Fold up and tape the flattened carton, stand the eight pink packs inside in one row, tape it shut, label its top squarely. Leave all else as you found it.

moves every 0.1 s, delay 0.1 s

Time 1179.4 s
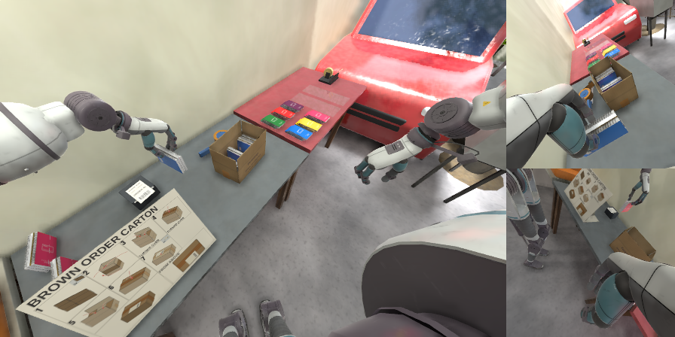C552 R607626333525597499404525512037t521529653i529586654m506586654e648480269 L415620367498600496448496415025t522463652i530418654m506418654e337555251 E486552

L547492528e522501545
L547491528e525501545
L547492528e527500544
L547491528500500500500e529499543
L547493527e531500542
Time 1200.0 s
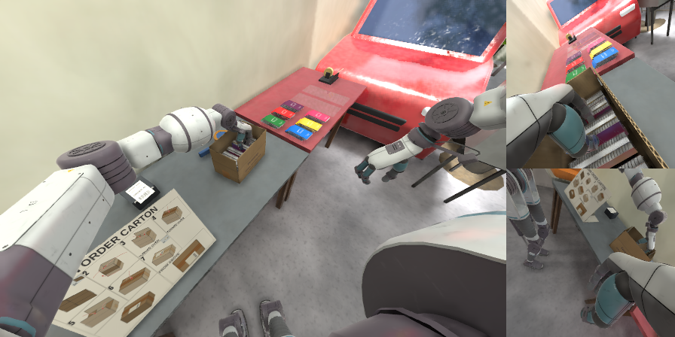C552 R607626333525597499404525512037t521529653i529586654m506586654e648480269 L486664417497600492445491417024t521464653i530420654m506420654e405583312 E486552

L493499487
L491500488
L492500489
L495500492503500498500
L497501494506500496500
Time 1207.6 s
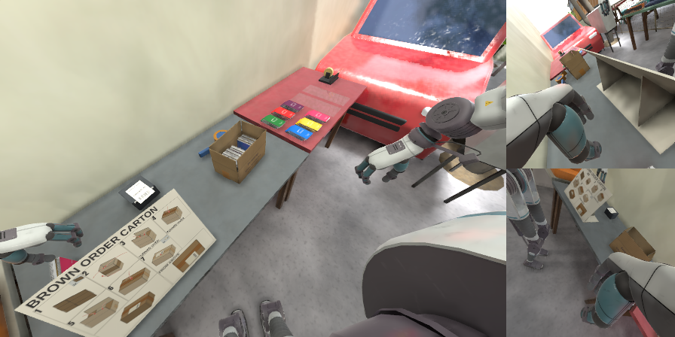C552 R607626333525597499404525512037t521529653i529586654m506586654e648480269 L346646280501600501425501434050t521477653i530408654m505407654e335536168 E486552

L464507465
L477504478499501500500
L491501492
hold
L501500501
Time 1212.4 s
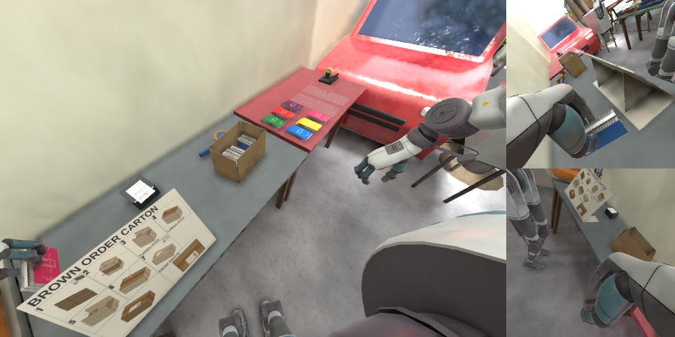C552 R607626334525597499404525512037t521529653i529586654m506586654e648480270 L336638271499600500424499435025t522463652i530418654m506417654e338532161 E486552

L540485540499498499500
L541487540500498500500
L540488540501497500500
L541489540
L540489541500498500500
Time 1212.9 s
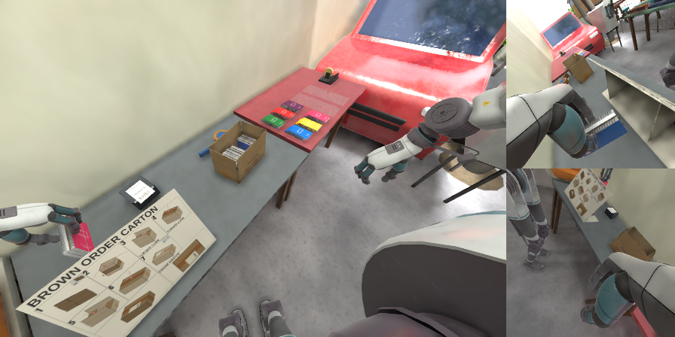C552 R607626334525597499404525512037t521529653i529586654m506586654e648480269 L358631292499600499426498432025t522462652i530418654m506417654e334536173 E486552

L541490541500498500500
L541490541500497500500
L541490540
L540490541501498500500
L541491540500498500500e496516545
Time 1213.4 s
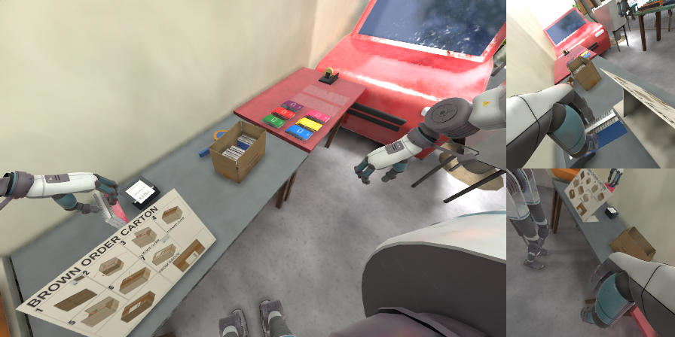C552 R607626333525597499404525512037t521529653i529586654m506586654e648480269 L379626313499600498429497429025t522462652i530418654m506417654e330546192 E486552

L541491540500497500500e499514550
L541491541
L541492541501498500500
L541493540500498500500
L540492540500497500500
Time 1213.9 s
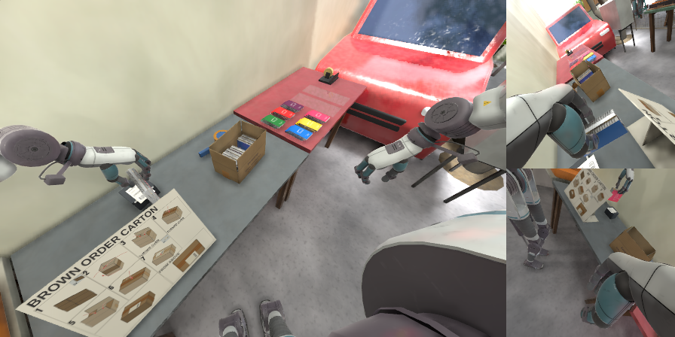C552 R607626333525597499404525512037t521529653i529586654m506586654e648480269 L400622334499600497432497427025t522462652i530418654m506417654e330555218 E486552

L540492541e511509554
L541493540501498500500e514507554
L541493540501498501500e517507554
L541492540500497501500e520507553
L541493541e523506553
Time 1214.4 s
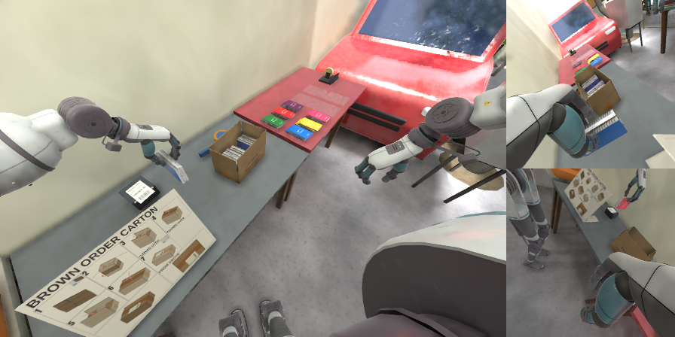C552 R607626333525597499404525512037t521529653i529586654m506586654e648480269 L422619355498600496436496424025t522462652i530418654m506417654e336560247 E486552

L541494541500498500500e525504551
L540495540501498500500e528503549
L540494541501497500500e530502547
L541494541501497500500e532502546
L541495540500498500500e535501545
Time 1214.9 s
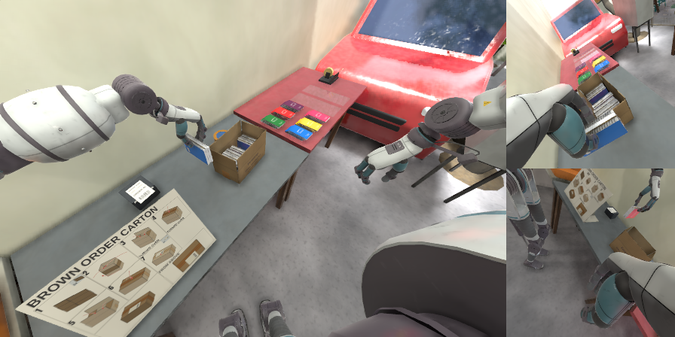C552 R607626333525597499404525512037t521529653i529586654m506586654e648480269 L443616377498600495439495421025t522462652i530418654m506417654e351562274 E486552

L540496540500498500500e536500543
L540495541501498501500e539499541
L541498540501498501500e541500540
L541497541501497500500e543498538
L540499541501497500500e545498535
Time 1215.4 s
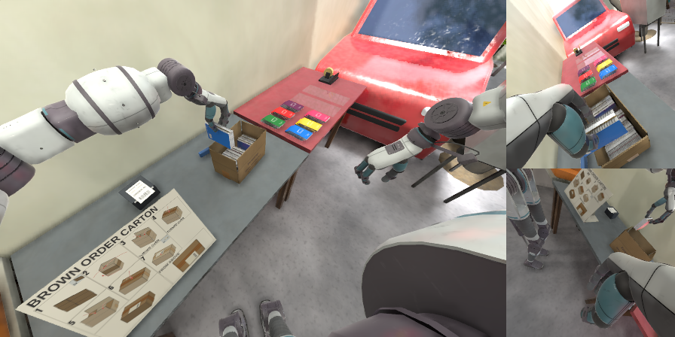C552 R607626333525597499404525512037t521529653i529586654m506586654e648480269 L465614398498600494442494419025t522462652i530418654m506417654e371562297 E486552

L540501541501498500500e548499533
L540506540501498500500e550501530
L536510537501498501500e548503526
L522508523e531502515
L507503508e510501505
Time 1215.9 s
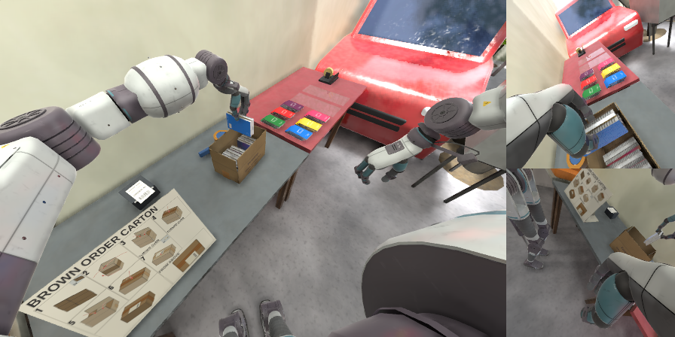C552 R607626333525597499404525512037t521529653i529586654m506586654e648480269 L486616419498600493446493416025t522462652i530418654m506417654e397562314 E486552

L498498500
hold
hold
hold
hold
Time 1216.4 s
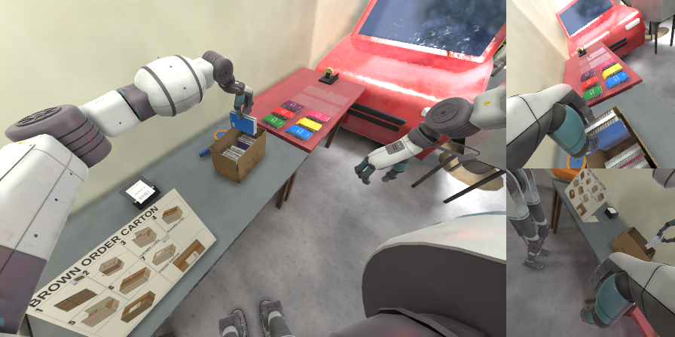C552 R607626333525597499404525512037t521529653i529586654m506586654e648480269 L488617421497600495446494416025t522462652i530418654m506417654e400562316 E486552

L501500501
hold
hold
hold
hold
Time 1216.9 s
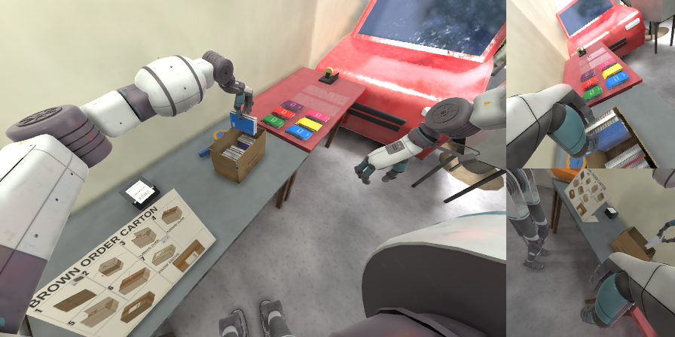C552 R607626333525597499404525512037t521529653i529586654m506586654e648480269 L488617421497600495446494416025t522462652i530418654m506417654e400562316 E486552

L501520499500500499500
L502541498
L501555497499500499500e504527496
L500548500e505522496
L499539500e506518496
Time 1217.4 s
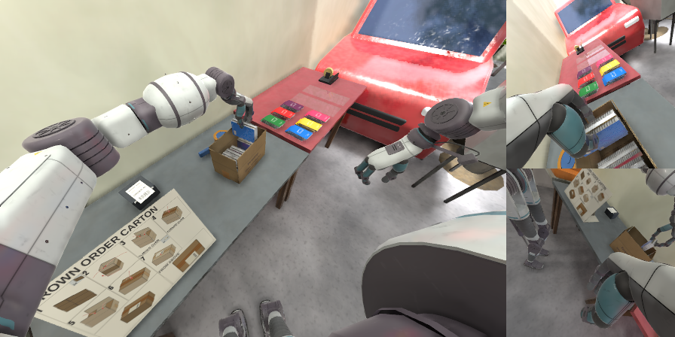C552 R607626333525597499404525512037t521529653i529586654m506586654e648480269 L488632420499600494446494416025t522462652i530418654m506417654e401570314 E486552

L500534498e506517497
L501525499e504513498
L501523500e505511498
L500524500e506511498
L500526500500500501500e507512498
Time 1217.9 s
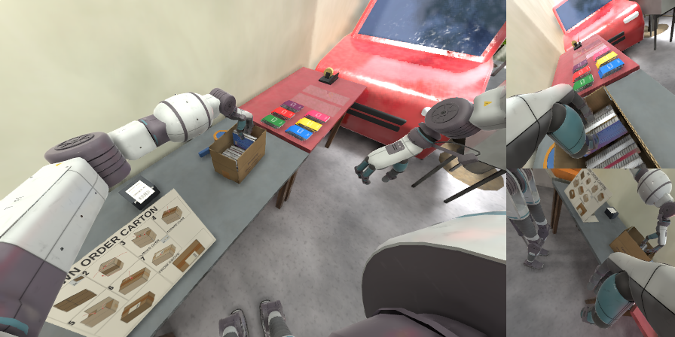C552 R607626333525597499404525512037t521529653i529586654m506586654e648480269 L488649420499600494446494416025t522462652i530418654m506417654e404578313 E486552

L499529499499500501500e508513499
L500528499t502483495m500508497e508513499
L500516500e505507499
hold
hold
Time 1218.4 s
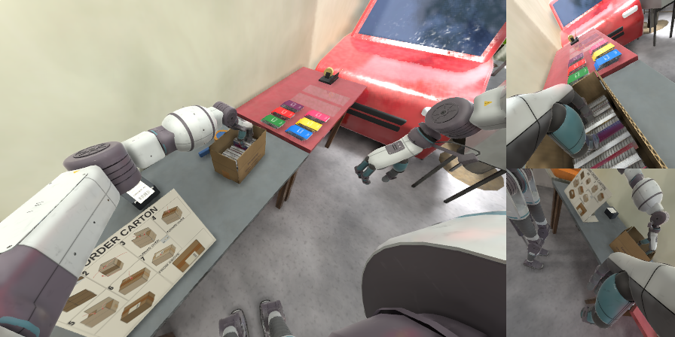C552 R607626333525597499404525512037t521529653i529586654m506586654e648480269 L488663420498600493446493416025t522463652i530418654m506417654e408584312 E486552

hold
hold
hold
L498500498
L497501496501500499500
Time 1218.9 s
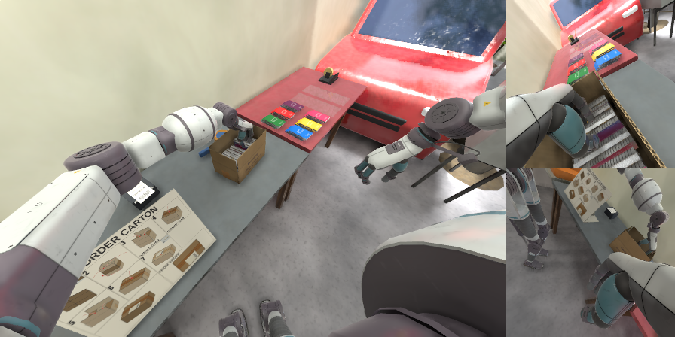C552 R607626333525597499404525512037t521529653i529586654m506586654e648480269 L488663420498600493446493416025t522463652i530418654m506417654e407584312 E486552

L498501496
hold
hold
hold
L500501500
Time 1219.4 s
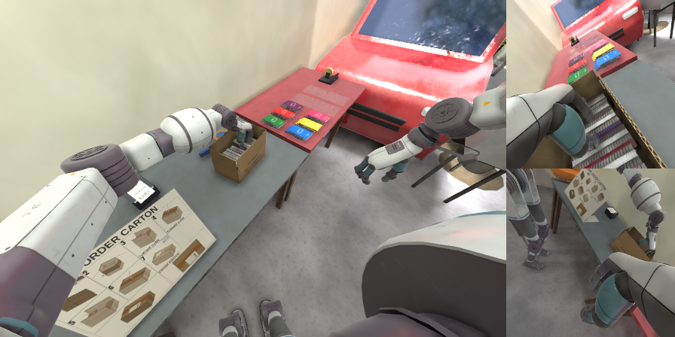C552 R607626333525597499404525512037t521529653i529586654m506586654e648480269 L488663419499600494446494416025t522463652i530418654m506417654e406585311 E486552

L500502500
L499502500
hold
hold
L500501500
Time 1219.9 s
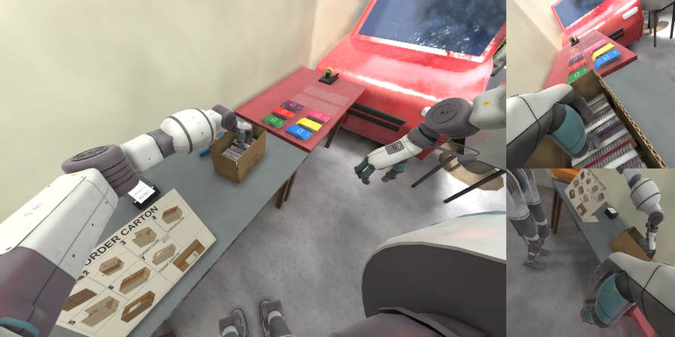C552 R607626333525597499404525512037t521529653i529586654m506586654e648480269 L487664419499600494446495416024t522463652i530418654m506418653e406586311 E486552

L500502500t500487497i499509498m500505499
Lt500495499i500503499m500502500
L500501500t500500499i500499500m500499500
Lt500500499
Li500498500m500498500
Lt500499500m500498500
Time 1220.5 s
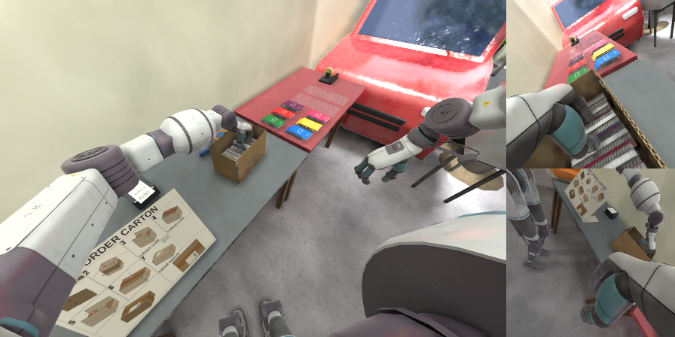C552 R607626333525597499404525512037t521529653i529586654m506586654e648480269 L487664419499600495446495416027t522466652i530418654m506418653e406586311 E486552

Lt500501500i500496500m500496500
Lm500496501
Li500496501m500495501
L500500501t500501500i501496501
hold
L501500501m500496502
Li500496501
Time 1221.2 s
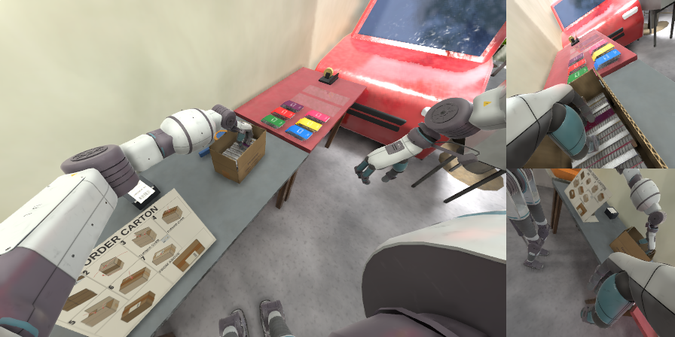C552 R607626333525597499404525512037t521529653i529586654m506586654e648480269 L487664419499600494446494416030t522466652i530415654m506415653e406586311 E486552

hold
hold
L500493501
L500484501
L500475501t500501501i499500500m500500499
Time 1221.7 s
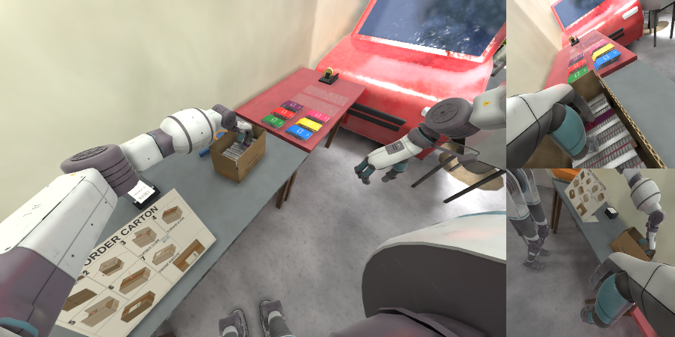C552 R607626333525597499404525512037t521529653i529586654m506586654e648480269 L487663419499600494446494416033t522466652i530413655m506413654e406585311 E486552

L500469500t500503501i500502500m500501500
L501461500e491479504
L500454500t499503501i500501500e490475505
L500452500e491475504
L500455500e493478503
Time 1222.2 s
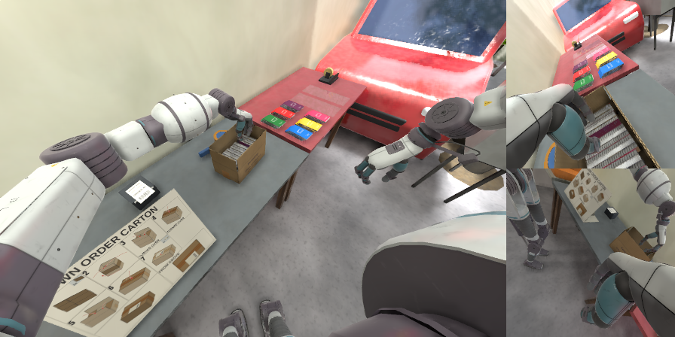C552 R607626333525597499404525512037t521529653i529586654m506586654e648480269 L488645419499600495446495416035t522469653i530414655m506413655e401576313 E486552

L501471501500500500500
hold
hold
hold
L499499500
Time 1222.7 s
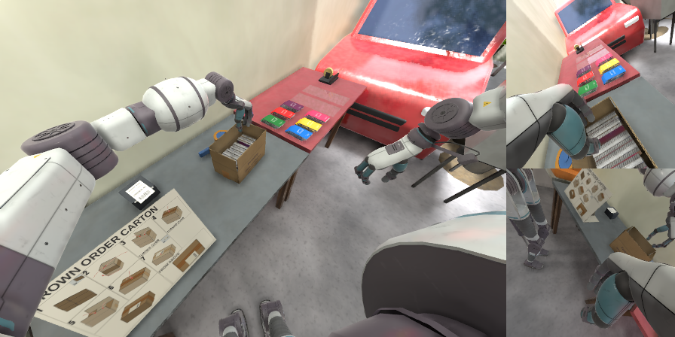C552 R607626333525597499404525512037t521529653i529586654m506586654e648480269 L488633419499600494446495416037t521471653i530414655m506413655e399570314 E486552

hold
L500492499
L501479500
L500475501
L500486500
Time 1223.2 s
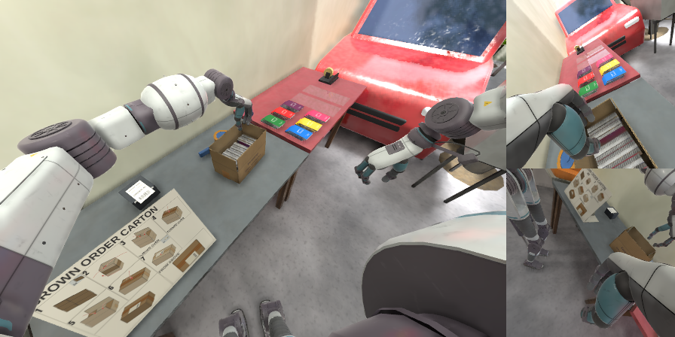C552 R607626333525597499404525512037t521529653i529586654m506586654e648480269 L487628419499600494446495416037t521471653i530414655m506413655e399569314 E486552

hold
hold
hold
hold
hold
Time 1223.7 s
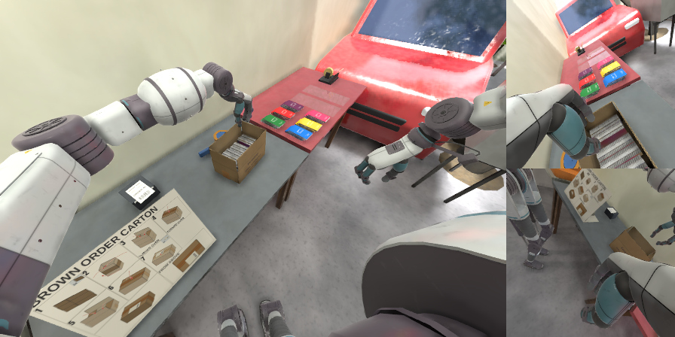C552 R607626333525597499404525512037t521529653i529586654m506586654e648480269 L487625419499600494446495416037t521471653i530414655m506413655e399567314 E486552

hold
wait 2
B500497503
B499493506
L500500500 B499490509
B499487512
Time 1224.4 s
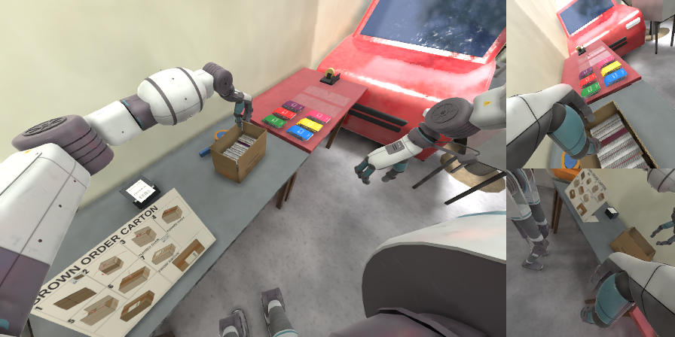C552 R607626333525597499404525512037t521529653i529586654m506586654e648480269 L488625419499600494446495416037t521471653i530414655m506413655e399567314 E486552

B499483515
B498480518
B498477521
B498474523
B498471525
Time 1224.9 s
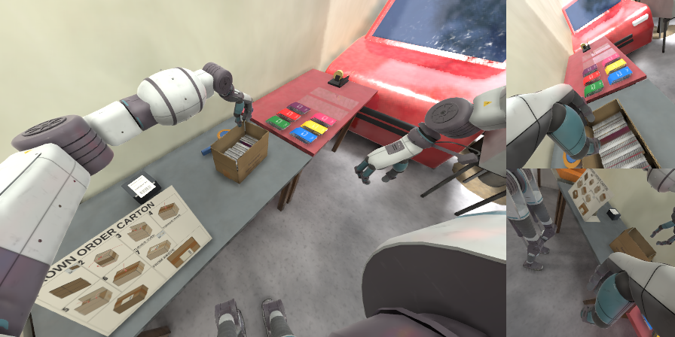C552 R607626333525597499404525512037t521529653i529586654m506586654e647480268 L487625419499600494446495416037t521471653i530414655m506413655e398567315 E486552

B497469527
B497467530
B497466532
B498464533
B498462534
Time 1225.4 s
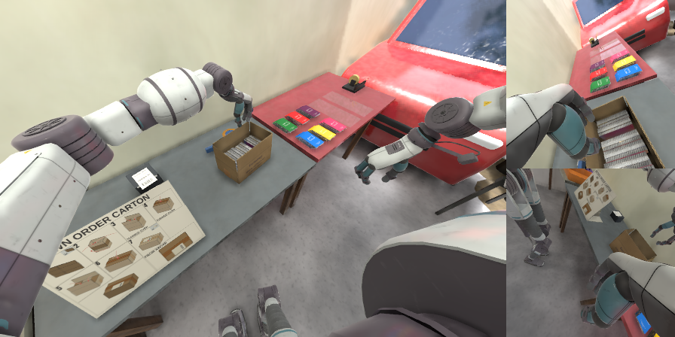C552 R607626333525597499404525512037t521529653i529586654m506586654e647480267 L487625419499600494446495416037t521471653i530414655m506413655e398567315 E486552

B497461535
B497460536
B497459537
B497459537
B497459537
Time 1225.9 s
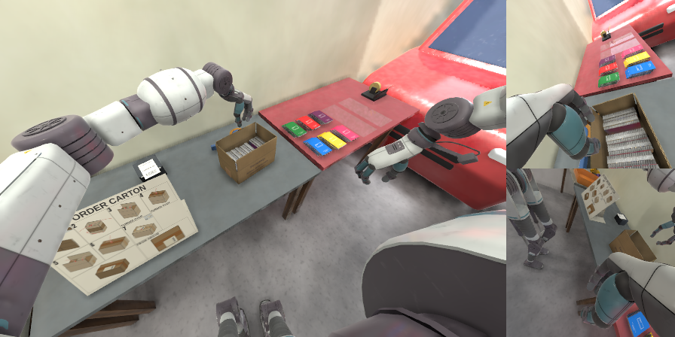C552 R607626333525597499404525512037t521529653i529586654m506586654e646480267 L487625419499600494446495416037t521471653i530414655m506413655e397567315 E486552

B497460536
B498460536
B498461535
B497462534
B497464532
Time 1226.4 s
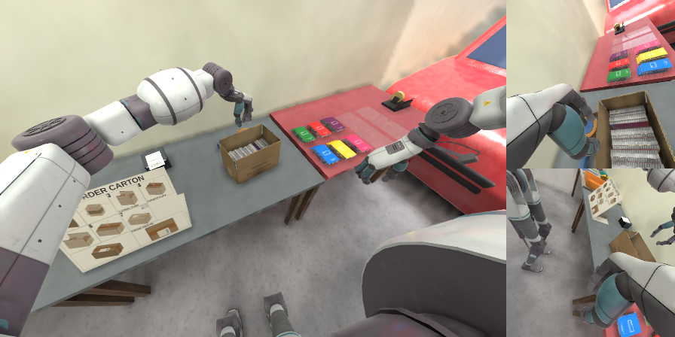C552 R607626333525597499404525512037t521529653i529586654m506586654e647480267 L487625419499600494446495416037t521471653i530414655m506413655e397567315 E486552

B497466531
B498468529
B498470527
B498473525
B498476522
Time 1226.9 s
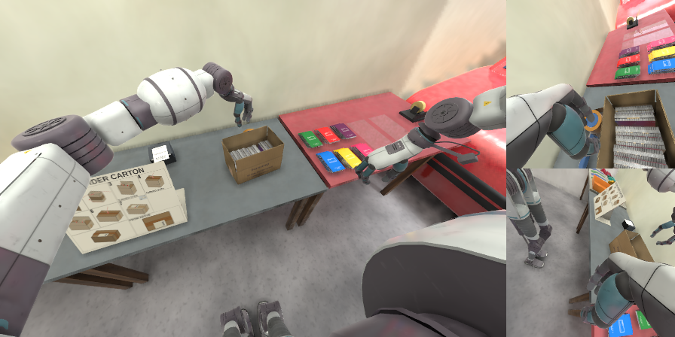C552 R607626333525597499404525512037t521529653i529586654m506586654e647480268 L487625419499600494446495416037t521471653i530414655m506413655e398567315 E486552

B498478519
B498481517
B498484514
B499488511
B499491508
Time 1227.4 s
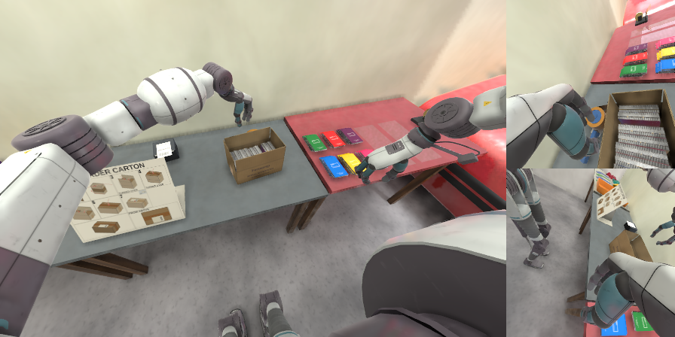C552 R607626333525597499404525512037t521529653i529586654m506586654e647480269 L487625419499600494446495416037t521471653i530414655m506413655e398567314 E486552

B500495505
hold
hold
hold
hold
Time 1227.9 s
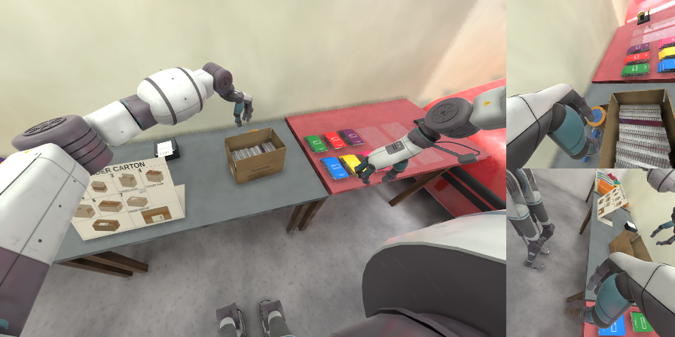C552 R607626333525597499404525512037t521529653i529586654m506586654e648480269 L487625419499600494446495416037t521471653i530414655m506413655e398567314 E486552

hold
hold
Lt500503500i500494500m500499500
Lt500522502i500476499m500485500
Lt499547496i500453492m500459495
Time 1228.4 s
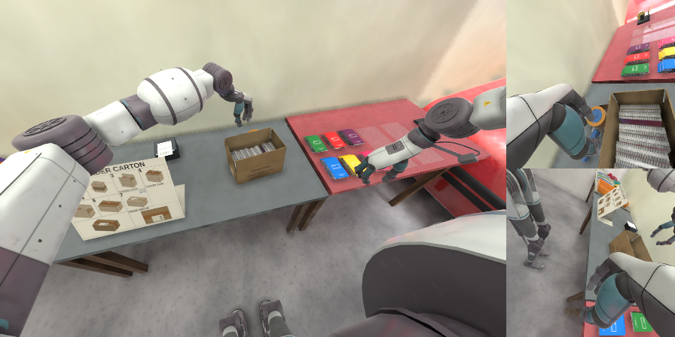C552 R607626333525597499404525512037t521529653i529586654m506586654e648480269 L487625419499600494446495416047t521476654i530406655m506410655e398567314 E486552

Lt500562482i500438478m500441485
Lt498550479i500455481m500448481
Lt497530481
Lt501512490i500489492m500486491
Lm500491494
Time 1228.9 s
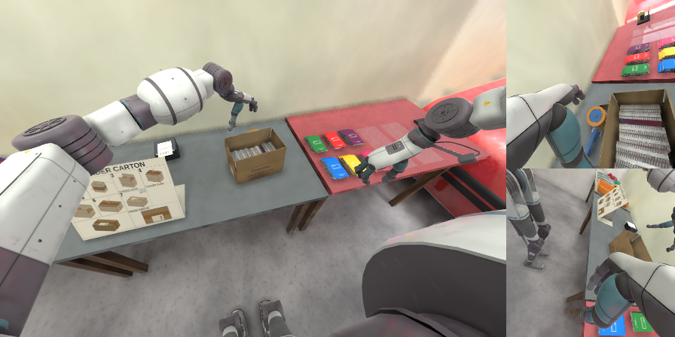C552 R607626333525597499404525512037t521529653i529586654m506586654e648480269 L487625419499600494446495416119t519542633i530345634m506346636e398567314 E486552

Lt502503496
hold
Lt500501498m500499499
hold
Re503503497
Re508509492
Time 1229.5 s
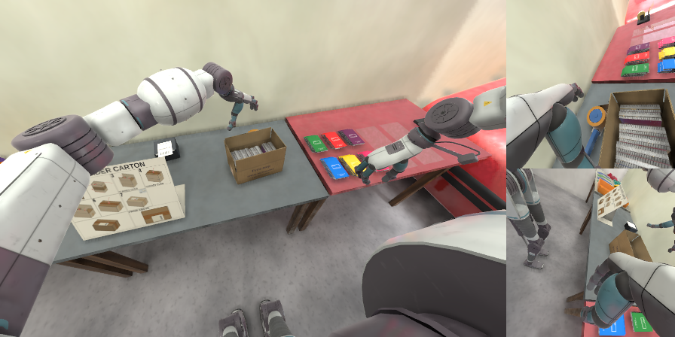C552 R607626333525597499404525512037t521529653i529586654m506586654e648480269 L487625419499600494446495416119t521544630i530340631m506340632e398567314 E486552

Re512513489
Re513515488
Re512515488
R500501499e512517489
Re512517488
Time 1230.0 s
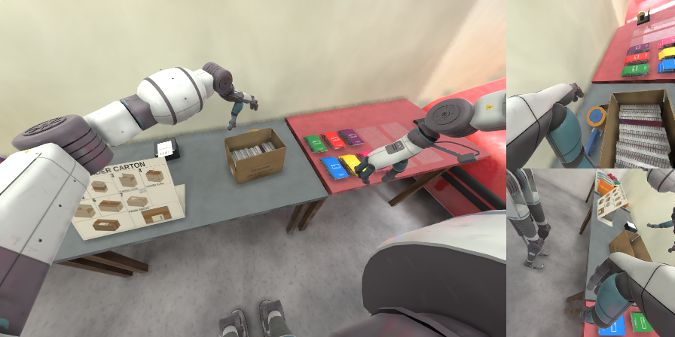C552 R607626333525597499404525512037t521529653i529586654m506586654e653487264 L487625419499600494446495416119t521544630i530340631m506340632e398567314 E486552

Re512517487
Re511518489
Re510518489
Re509518489
Re509519490
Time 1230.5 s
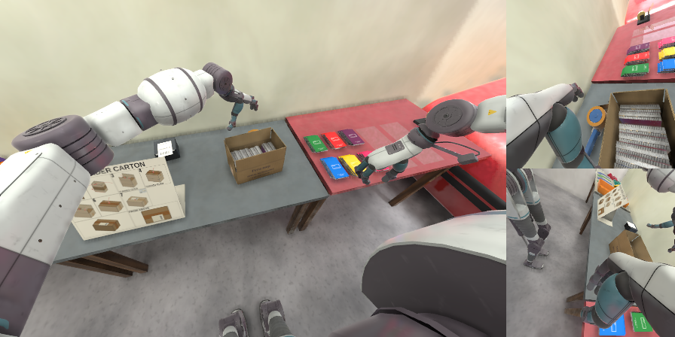C552 R607626333525597499404525512037t521529653i529586654m506586654e659496258 L487625419499600494446495416119t521544630i530340631m506340632e398567314 E486552

Re509518490
Re508518491
Re508518491
R500501499e507518491
R500500500e506517492
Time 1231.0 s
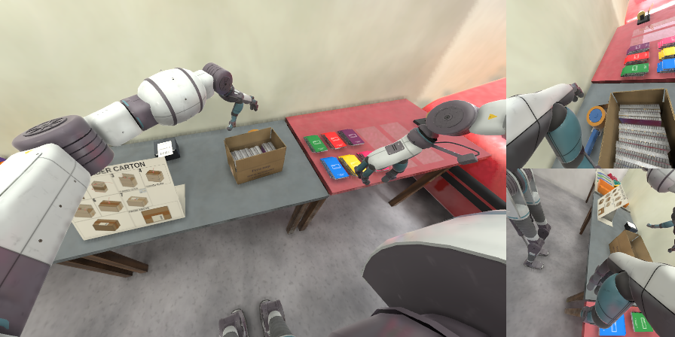C552 R607626334525597499404525512037t521529653i529586654m506586654e664506253 L487625419499600494446494416119t521544630i530340631m506340632e398567314 E486552

Re506518492
Re505516493
Re504516495
Re504515494
Re504515494
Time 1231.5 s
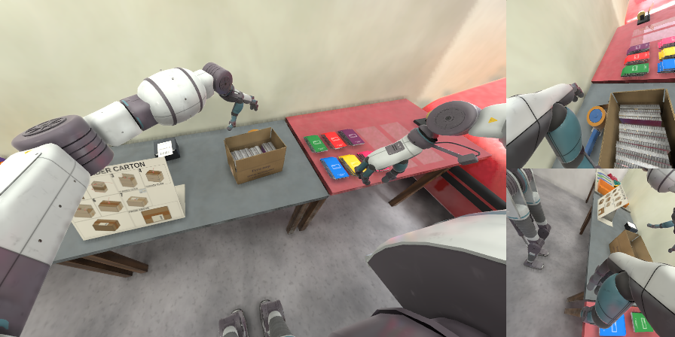C552 R607626333525597499404525512037t521529653i529586654m506586654e667514248 L487625419499600494446495416119t521544630i530340631m506340632e398567314 E486552

Re503515496
Re503515495
Re503515495
Re503514494
Re502513496
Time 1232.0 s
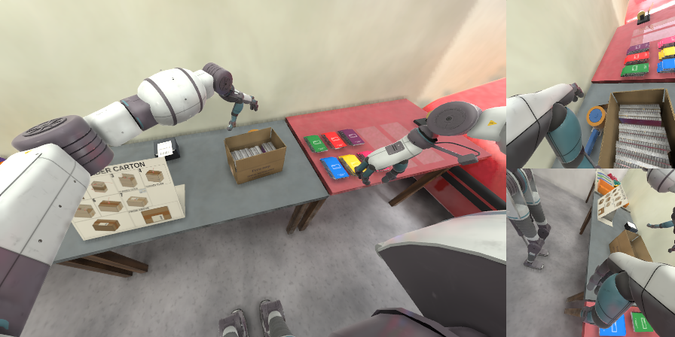C552 R607626333525597499404525512037t521529653i529586654m506586654e669522245 L487625419499600494446495416119t521544630i530340631m506340632e398567314 E486552

R500501499e502514496
Re502514496
Re502513495
Re501513497
Re501513497
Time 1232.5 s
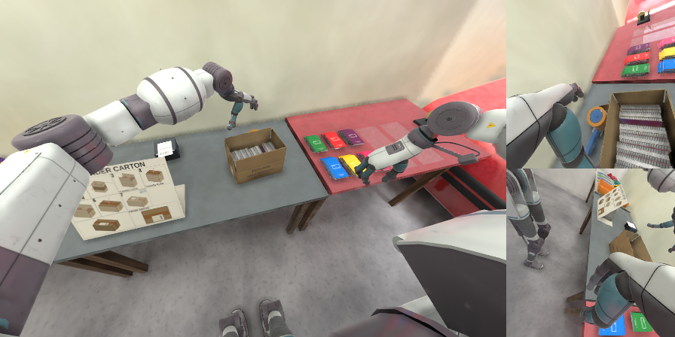C552 R607626333525597500404525512037t521529653i529586654m506586654e670529243 L487625419499600494446495416119t521544630i530340631m506340632e398567314 E486552

Re501513497
Re501512497
Re501513497
Re501512496
R500500500e500513498
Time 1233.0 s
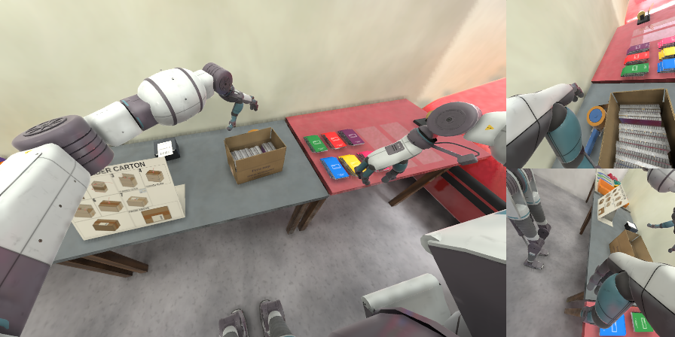C552 R607626334525597500404525512037t521529653i529586654m506586654e670536241 L487625419499600494446494416119t521544630i530340631m506340632e398567314 E486552

Re500512498
R499500500
hold
hold
hold
hold
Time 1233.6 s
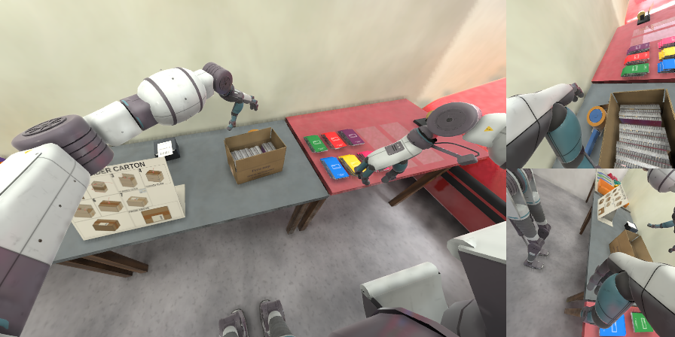C552 R607626333526597500404525512037t521529653i529586654m506586654e671540240 L487625419499600494446495416119t521544630i530340631m506340632e398567314 E486552

R488502517498505505500t500502500m500498500 L497501496502503498500t500498501i500502502m500502502
R476505534497509510500t500505500i501497500m500496500 L495502492504505496500t500494505i500506506m500506506
R470507542496511512500t500505500 L492504492505506495500t500492509i500509509m500509509
R470507543497511512500t500505500m500496500 L493503492505506495500t500489510i500511510m500511510
R470506542497511512500t500504500i500497500m500496500 L493502490505507495500t500488509i500511509m500511509
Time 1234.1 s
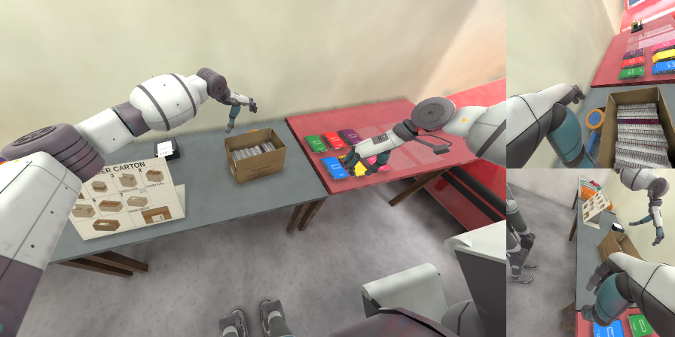C552 R597628346512599492404513523029t522533653i530584654m506583654e670541251 L485626417504600500440502420119t521538637i530347637m506346639e393570310 E486552

R471506540498511512500t500504500i500497500m500496500 L494501489505507495500t501489506i500512508m500511508
R471507539498512513500t500504500m500496500 L494502490505506494500t500493504i500512508m500511508
R471507540498512513500t500504500i500497500m500496500 L493503490504506495500t500496502i500512507m500512507
R470507542497512512500t500504500i500497500m500496500 L493503491504506495500t500498502i500511507m500511507
R470508542497512512500t500504500i500497500m500495500 L493502491505506495500t500498502i500504503m500506503
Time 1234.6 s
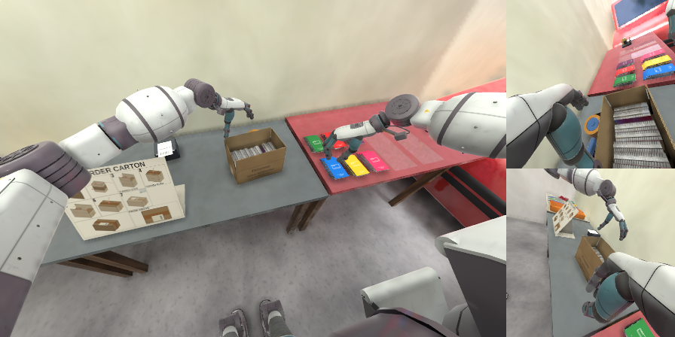C552 R580632367488598487409495542019t522539653i530580654m506577654e665544272 L482627412513599508432515428119t521525645i530365650m506364651e384576303 E486552

R470508541498512512500t499504500i500497500m500495500e485507535 L493503491505507494500t500496503i500504502m500504502
R471508540498512512500t499504500i500497500m500495500e485507532 L493503490504507495500t500493504i500503501
R471507540498511512500t500505500i500497500m500495500e484508531 L494502490505506495500
R471508540498512512500t500505500i500497500m500495500e483511530 L493502491505506495500t500494503
R470508540498512512500t500505500i500497500m500495500e482513529 L493504491504506495500t500498500i500499499m500501500
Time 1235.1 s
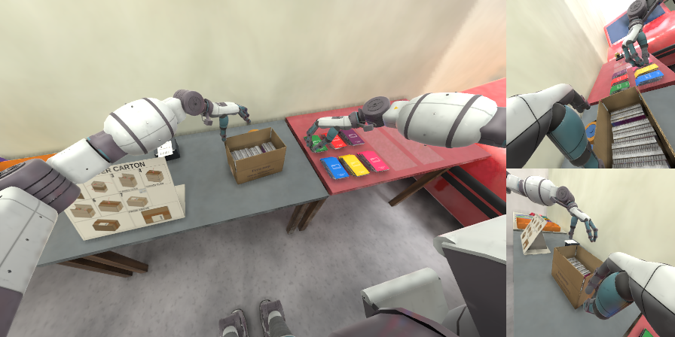C552 R564635388465592485423480560006t521546653i530575654m506569654e657548290 L479628407523596515426527439119t521518650i530373654m506370654e377582296 E486552

R470508540498512512500t500505500i500496501m500496500 L493503491504507495500t500497501i500497499m500501500
R470508540498512513500 L494503491505507495500t500498501m500500501
R470509539498512513500i500495500 L494503491505506494500m500499500e494514486
R470509539498512512500i500493500 L494503491505506494500
R472508537498511511500t500501500i500497500 L493502492504506495500
